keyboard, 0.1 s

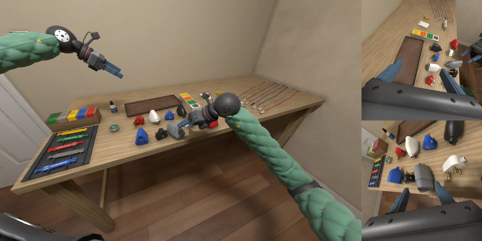R 24 346 437, -65 68 33, 72 41 56, 64. L -306 160 621, 67 65 36, 45 2 -89, 97. Camera 431, 0 59 81, 100 0 0

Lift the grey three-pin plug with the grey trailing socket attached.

R> a3 f9 w1 x3 L> a1
